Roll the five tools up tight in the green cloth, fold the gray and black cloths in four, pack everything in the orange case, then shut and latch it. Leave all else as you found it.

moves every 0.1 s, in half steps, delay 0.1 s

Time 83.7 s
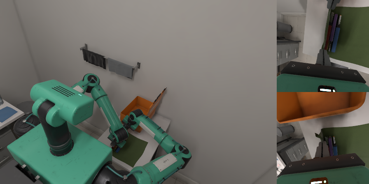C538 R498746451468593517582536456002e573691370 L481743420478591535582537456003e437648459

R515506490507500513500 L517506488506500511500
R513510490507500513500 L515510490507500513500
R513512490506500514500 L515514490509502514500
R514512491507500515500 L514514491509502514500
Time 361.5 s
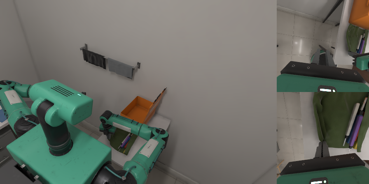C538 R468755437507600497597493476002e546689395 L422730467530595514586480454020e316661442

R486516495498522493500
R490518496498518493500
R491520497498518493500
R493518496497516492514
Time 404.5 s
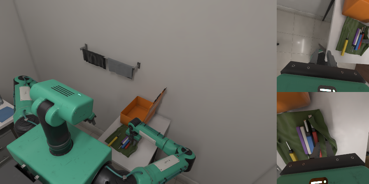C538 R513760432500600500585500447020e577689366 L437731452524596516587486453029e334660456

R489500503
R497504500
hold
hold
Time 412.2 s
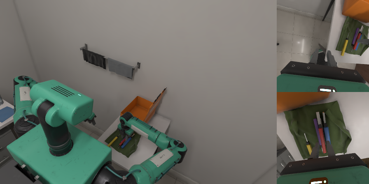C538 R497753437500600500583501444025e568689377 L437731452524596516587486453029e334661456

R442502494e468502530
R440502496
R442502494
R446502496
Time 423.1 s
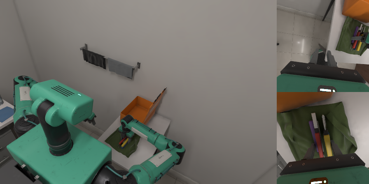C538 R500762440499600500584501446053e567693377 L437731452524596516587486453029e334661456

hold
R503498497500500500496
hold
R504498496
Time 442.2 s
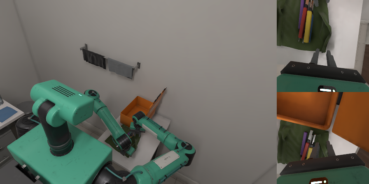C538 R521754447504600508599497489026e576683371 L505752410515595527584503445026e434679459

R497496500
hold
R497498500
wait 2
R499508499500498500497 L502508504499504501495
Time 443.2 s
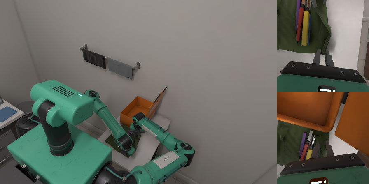C538 R521757447504600508600497492021e575685371 L507756412513596525581504441017e434680459

R497514500 L499510501
R497512500 L499510499
R499512499 L499510499
L499506499
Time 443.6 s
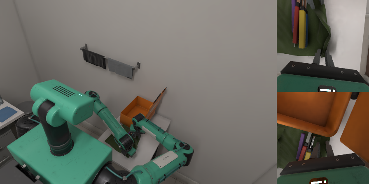C538 R522761447504600507600496494021e574685371 L507759412512596523579505439017e434681459

hold
hold
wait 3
L497496500
hold
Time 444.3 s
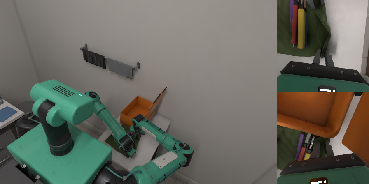C538 R522762447504600507600496494021e574686371 L507760412512596523579505439017e434682458

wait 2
R499500499
R499502499 L499500499
R499502499 L499502499
R497502500 L499504499
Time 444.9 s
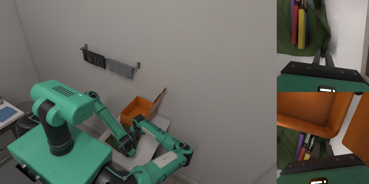C538 R522762447504600507600496494021e574686371 L507760413512596523579505439017e434682459

R497502500
R499502499 L499502501
R499502499 L499502501
L500502500
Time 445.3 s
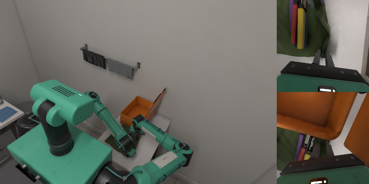C538 R522763447504600507600496494021e574686371 L507761413512596523579505439017e434682458

L500504500
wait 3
R499504499 L497502500
hold
R499502499
R497502500501500499496 L499502501500500500497
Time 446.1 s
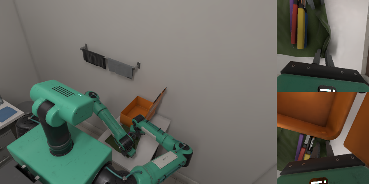C538 R522763447504600507600497494020e574687371 L507761413513596523579504439017e434682459

R496502499
R496502499500500500495 L496502502500500500497
R496502499
R496502499500500500497 L496502502501500501497
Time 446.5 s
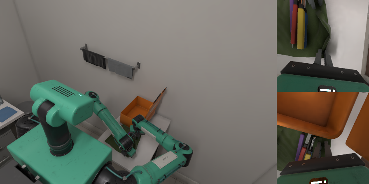C538 R521763447504600508600496494013e574687372 L507761413513597523579504439011e434682459

R493502499 L496502502
R493502499500500500497 L494502503500500500497
R490504499 L492502506
R492502500500500500497
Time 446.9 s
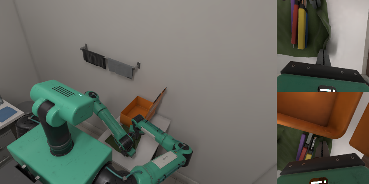C538 R520763447504600508600497494002e573687372 L507761413512597523579504439002e433682459

L494502503
L496502502500500500497
R499504499
hold
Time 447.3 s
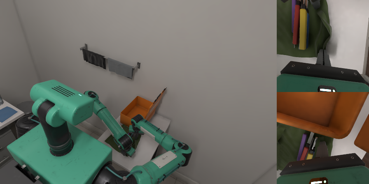C538 R520763448504600508600497494000e573687372 L506761414513597523579504439002e432682459

R497502497 L497502500501500501504
hold
hold
hold
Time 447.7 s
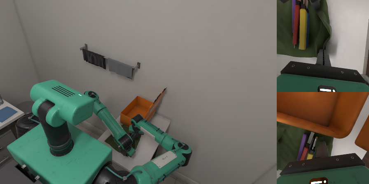C538 R519763448504600508600497494000e573687372 L506761414512596523579505439002e433682459

hold
R500490497500500500510
R501480493499500499512
R500476486496496496500
R495478479491492495506
R494480478490490493500
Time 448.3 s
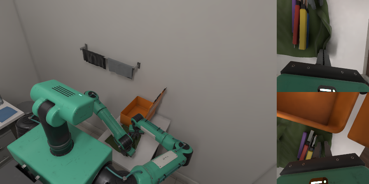C538 R520760446505600506600495496012e574685372 L506761414512597523579505439002e433682459

R494484478490490493500
R495490485
R496496493499498499500
R497500497
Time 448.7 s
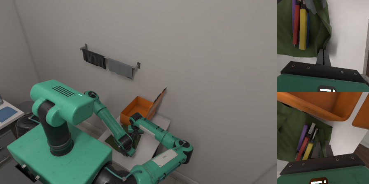C538 R519757442509600501600491502018e574683373 L506761414512597523579505439002e433682459

R497502497
hold
hold
R499498499
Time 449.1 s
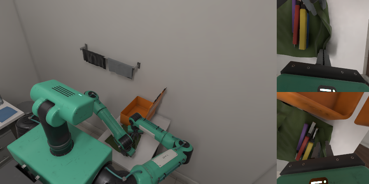C538 R519757441509600501600491503018e574683373 L506761414512597523579505439002e433682459

hold
R500500497499498501503
R500508492499492507500
R500516489499486510500
R500516492499490507500
R498512496500496503500
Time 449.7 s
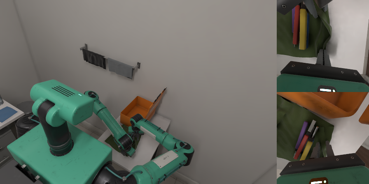C538 R519759440505600500600495508021e575684371 L506761414512597523579505439002e433682459

R499510499
R499510499
hold
hold
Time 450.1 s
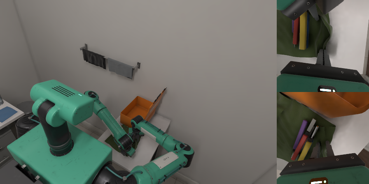C538 R519762440503600500599497510021e575686370 L506761414512597523579505439002e433682459

R497498500
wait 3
R499500499
R499502499
hold
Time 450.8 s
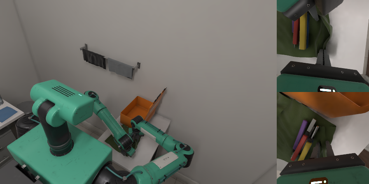C538 R519762440503600500599497510021e575686370 L506761414512597523579505439002e433682459

R499502499
hold
R499502499
hold
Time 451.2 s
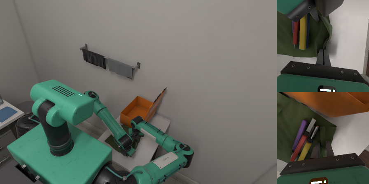C538 R519763440503600500599497510021e575687370 L506761414512597523579505439002e433682459

hold
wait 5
R499502499500500500496
R497502500
R496502499500500500496
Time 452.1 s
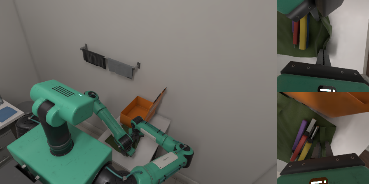C538 R519763440503600500599497510017e575687370 L506761414512596523579505439002e433682459

hold
R496502499500500500496
hold
R494502497500500500497
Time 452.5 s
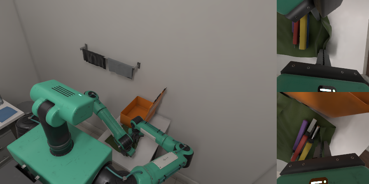C538 R518763440503600500599497510009e575687370 L506761414512596523579505439002e433682459

R491502497
R493502499500500500497
R494502497
hold
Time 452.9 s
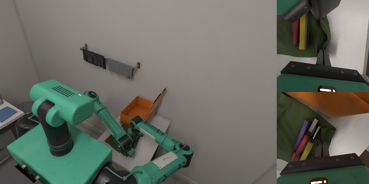C538 R517763440503600500599497510002e574687371 L506761414512596523579505439002e433682459

R497502497
hold
R499502499500500500504
hold
hold
R497500497
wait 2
R499502499
hold
R499500499
R501496499500508500500 L499496499501500499500
R506490497499516501500 L499490499501498499500
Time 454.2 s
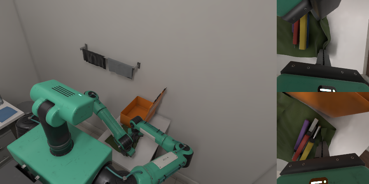C538 R517763440503600500600497509002e574687371 L506761414512596523579505439002e433682459

R506486497500518503500 L500486497503498497500
R506484497500518503500 L501484496503498497500
R506484497500518503500 L501484496501498499500
R507482498500518503500 L500484497501496499500
